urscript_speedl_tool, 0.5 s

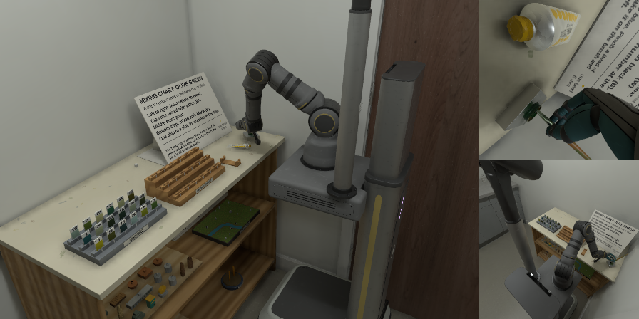R 21 676 1623, 44 31 84, -90 15 41, 4, tips 13 30 105, 18 46 106, 4 49 105. Base. Camera 1535, -1 46 89, 100 3 0

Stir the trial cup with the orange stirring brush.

speedl(in_tool([0.000, -0.005, 0.001, 0.00, 0.00, 0.00]), a=5)
rq_move(255)
set_thumb([0.000, 0.000, 0.000])
set_index([0.000, 0.000, 0.000])
set_middle([0.000, 0.000, 0.000])
set_base([0.000, 0.000, 0.000])
